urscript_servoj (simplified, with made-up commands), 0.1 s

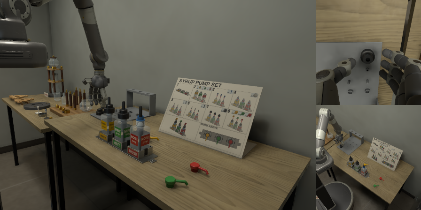R joints -41 55 -1 101 2 26 -72, 463 364 79, -1 6 -100, -14 99 6, 62, tips 0 -43 176, 30 42 178, 0 42 178, -30 41 178. Torso joints 925. Base. Camera 88 -882 381, 52 82 -23, 85 -53 3
servoj([-0.7169, 0.9608, -0.0095, 1.7666, 0.0347, 0.4475, -1.2497])
rq_move(152)
set_thumb([0.000, -0.043, 0.176])
set_index([0.030, 0.042, 0.178])
set_middle([0.000, 0.042, 0.178])
set_ring([-0.030, 0.041, 0.178])
set_torso([0.925])
set_base([0.000, 0.000, 0.0000])

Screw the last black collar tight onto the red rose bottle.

servoj([-0.7108, 0.9943, -0.0057, 1.7478, 0.0368, 0.4303, -1.2465])
rq_move(150)
set_thumb([0.000, -0.044, 0.176])
set_base([0.000, 0.000, -0.0001])
